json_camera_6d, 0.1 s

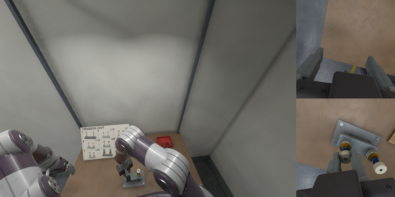R -151 519 693, 0 83 55, 79 -34 51, 25. L -516 462 603, 0 83 56, 97 -13 19, 94. Base. Camera 959, 0 -83 -56
{"right": {"position": [-0.151, 0.519, 0.693], "rotation": [-0.616, -0.435, 0.657, 0.788, -0.343, 0.511], "gripper": 0.025}, "left": {"position": [-0.516, 0.462, 0.603], "rotation": [-0.226, -0.543, 0.809, 0.974, -0.126, 0.187], "gripper": 0.094}, "base": [0.000, 0.000, 0.000]}

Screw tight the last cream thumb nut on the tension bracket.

{"right": {"position": [-0.151, 0.518, 0.693], "rotation": [-0.195, -0.548, 0.814, 0.981, -0.111, 0.160], "gripper": 0.019}, "left": {"position": [-0.515, 0.462, 0.603], "rotation": [-0.226, -0.543, 0.809, 0.974, -0.126, 0.187], "gripper": 0.094}, "base": [0.000, 0.000, 0.000]}
